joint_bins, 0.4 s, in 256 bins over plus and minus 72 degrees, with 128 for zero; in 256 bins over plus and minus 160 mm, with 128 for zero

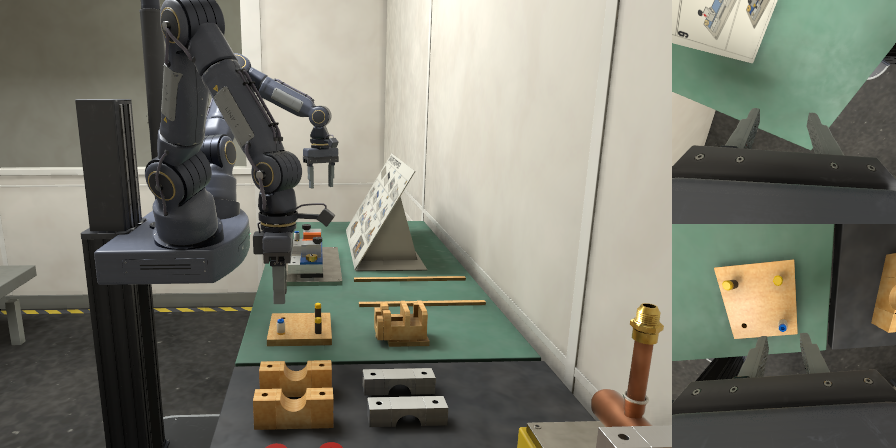R joints 26 15 -20 117 -15 35 -33, 293 -447 98, 0 0 -100, -1 -100 0, 40. L joints 72 25 61 108 -47 63 -59, 382 387 162, 1 0 -100, -93 -38 0, 60. Torso joints 582. Base. Camera 358 -1364 449, 4 97 -24, 100 -4 0

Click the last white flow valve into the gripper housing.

133 142 129 130 131 112 126 92 128 128 128 128 128 128 128 138 128 128 128 128
